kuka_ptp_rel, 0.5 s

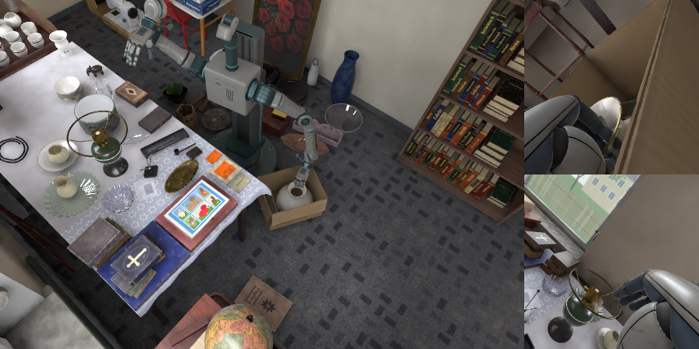R joints 154 53 94 91 -42 -124 82, 422 -222 1138, 34 0 -94, 94 0 34, 93, tips 15 -10 122, 21 103 119, 4 105 123, -13 105 119, -28 101 98. L joints 139 137 -28 47 55 -57 -151, 71 486 167, 20 4 -98, -98 1 -20, 2, tips 16 -40 121, 22 -60 122, 5 -54 122, -12 -55 119, -27 -57 107. Torso joints 487. Camera 1319 809 2258, -48 -23 -84, -48 88 4

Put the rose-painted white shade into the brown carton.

R: PTP_REL {A1 0.01, A2 -0.20, A3 -0.03, A4 -0.07, A5 -0.01, A6 0.00, A7 0.07}
L: PTP_REL {A1 3.52, A2 2.19, A3 -1.43, A4 -5.22, A5 -1.40, A6 -1.58, A7 2.40}
L: GRIP(0.0)
L: SET_little({little_x -0.1, little_y 2.6, little_z -0.8})
